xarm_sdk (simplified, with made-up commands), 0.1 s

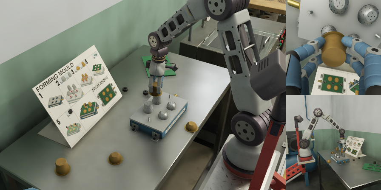R 748 -148 144, 4 0 -100, -34 94 -1, 28, tips 18 -21 146, 18 23 146, -18 23 146, -18 -22 146. Base. Camera 185 892 981, 42 -68 -60, -85 -52 0
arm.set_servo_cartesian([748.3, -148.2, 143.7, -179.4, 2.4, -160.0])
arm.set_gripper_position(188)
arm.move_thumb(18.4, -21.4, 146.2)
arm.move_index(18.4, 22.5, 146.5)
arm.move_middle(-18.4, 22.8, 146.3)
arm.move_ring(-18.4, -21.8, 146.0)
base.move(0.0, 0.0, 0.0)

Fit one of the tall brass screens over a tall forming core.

arm.set_servo_cartesian([747.2, -161.8, 134.7, -179.2, 2.3, -160.0])
arm.set_gripper_position(89)
arm.move_thumb(18.3, -12.7, 143.2)
arm.move_index(18.4, 8.8, 142.1)
arm.move_middle(-18.4, 9.0, 142.0)
arm.move_ring(-18.4, -9.2, 141.9)
base.move(0.0, -0.2, 0.0)
